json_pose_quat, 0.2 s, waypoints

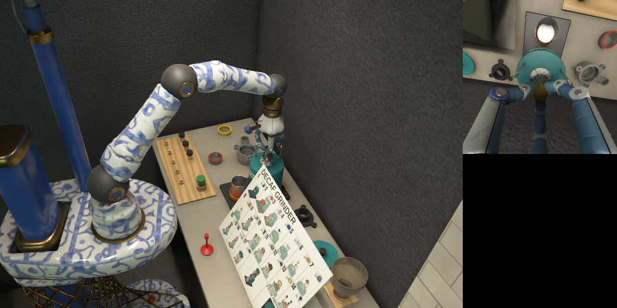R 547 257 1020, 1 -1 -100, 7 100 -1, 18, tips 0 -16 146, 16 8 146, -15 10 146. Base. Camera 330 -798 1957, 6 74 -67, 100 -6 2
{"arm": {"position": [0.547, 0.257, 1.020], "rotation": [0.004, 0.033, 0.999, -0.007], "gripper": 0.018, "thumb": [0.000, -0.016, 0.146], "index": [0.016, 0.008, 0.146], "middle": [-0.015, 0.010, 0.146]}, "base": [0.000, 0.000, 0.000]}

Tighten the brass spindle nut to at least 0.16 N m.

{"arm": {"position": [0.548, 0.258, 1.023], "rotation": [0.005, 0.278, 0.961, -0.006], "gripper": 0.004, "thumb": [0.000, 0.001, 0.137], "index": [-0.008, -0.003, 0.131], "middle": [0.006, -0.006, 0.132]}}
